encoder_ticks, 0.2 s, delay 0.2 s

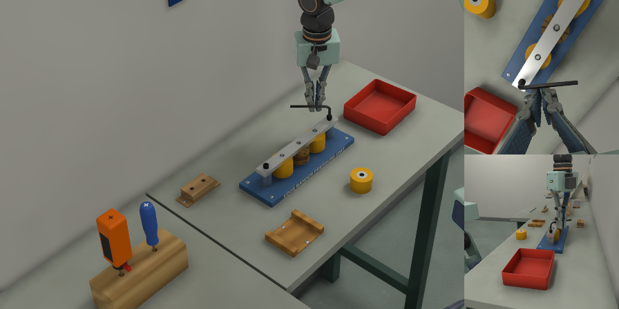R joints -25 37 -4 90 3 54 43, 532 212 105, -1 0 -100, 38 93 0, 4. Torso joints 384. Base. Camera -704 1002 1199, 69 -32 -65, -45 -89 -4
1758,2468,2005,3068,2082,2659,2534,4,384,0,0,2048

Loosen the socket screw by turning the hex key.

1730,2369,2005,3242,2078,2580,2559,7,384,0,0,2048
